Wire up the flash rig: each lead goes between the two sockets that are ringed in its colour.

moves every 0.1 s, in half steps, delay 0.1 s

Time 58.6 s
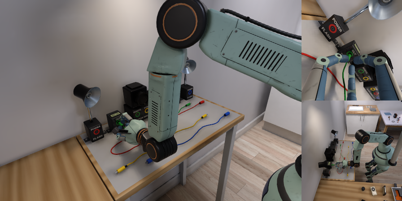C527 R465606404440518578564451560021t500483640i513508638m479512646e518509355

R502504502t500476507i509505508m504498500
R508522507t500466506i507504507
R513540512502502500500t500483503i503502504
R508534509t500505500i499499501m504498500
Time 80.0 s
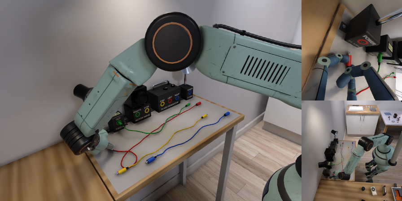C527 R444618392495568573584463540024t500484641i482489595m479512648e511516341

Rt500501498m495497497
Rt500500497m496498499
Rt500498497m497500502
Rt500501498m499501504
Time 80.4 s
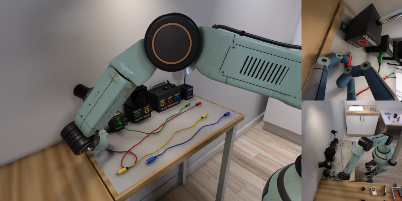C527 R444618393495568573584463540024t500485639i482489595m478511644e511516341

Rt500501501m503501503
Rm505501503
Rt500500502m503503503
Rm500502502
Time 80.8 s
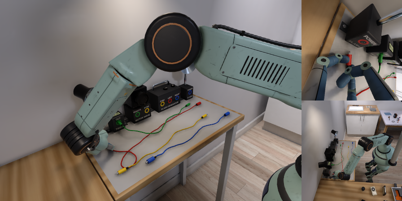C527 R444618392495568573584463540023t500485639i482489595m481512647e511516341

Rt500500501m495502501
Rm492500498
R500492500500490500500t500500501m488499498
R500478500500476500500m487497497
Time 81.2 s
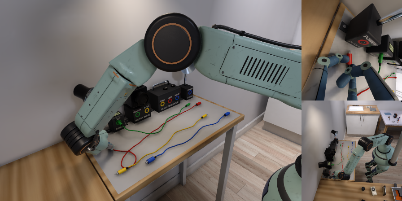C527 R444619393495568573584463540024t500485640i482489595m481514648e511516341

R502478502500462500500m494498498
R502488502500450500500m503500500
R500502502498442500500m507501501
R500510502498440500500m507501501
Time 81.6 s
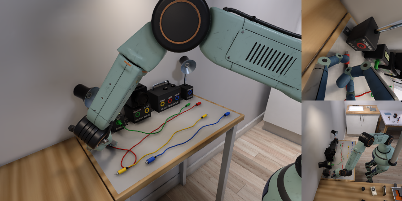C527 R443615393472568568567463564028t500485641i482489595m473512646e517505345

R500520500498452498500
R498530500500470498500
R497526503500484500500
R498514500m499499501
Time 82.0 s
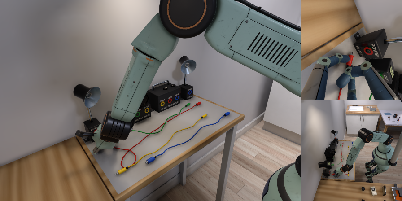C527 R443619393454568557546463581024t500485641i482489595m480513646e519503349

Rm492496504
Rm488493504
Rm484490504
Rm480492504
